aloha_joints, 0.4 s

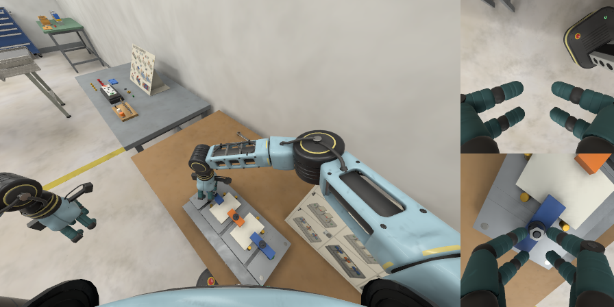R joints 81 -4 -109 72 87 -70 -91, 418 87 81, -1 0 -100, -99 17 1, 24, tips 18 -20 131, 19 20 131, -19 20 131, -19 -19 131. L joints 82 115 -100 129 -99 74 -110, 273 451 161, 0 1 -100, -58 -82 -1, 29, tips 19 23 109, 19 -23 109, -19 -23 109, -19 23 109. Torso joints 823. Base. Head 0 50. Camera 130 3 669, 64 0 -76, 0 -100 0
[1.434, 2.001, -1.751, 2.253, -1.730, 1.296, -1.916, 0.26, 0.019, 0.023, 0.109, 0.019, -0.023, 0.109, -0.019, -0.023, 0.109, -0.019, 0.023, 0.109, 1.414, -0.078, -1.910, 1.265, 1.520, -1.215, -1.595, 0.21, 0.018, -0.020, 0.131, 0.019, 0.020, 0.131, -0.019, 0.020, 0.131, -0.019, -0.019, 0.131, 0.823, 0.000, 0.000, 0.000, -0.001, 0.868]

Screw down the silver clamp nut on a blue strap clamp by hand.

[1.434, 2.001, -1.750, 2.253, -1.730, 1.297, -1.916, 0.26, 0.019, 0.023, 0.109, 0.019, -0.023, 0.109, -0.019, -0.023, 0.109, -0.019, 0.024, 0.108, 1.413, -0.074, -1.909, 1.268, 1.519, -1.211, -1.596, 0.12, 0.018, -0.014, 0.130, 0.019, 0.016, 0.131, -0.019, 0.016, 0.131, -0.019, -0.015, 0.131, 0.823, 0.000, 0.000, 0.000, 0.000, 0.868]
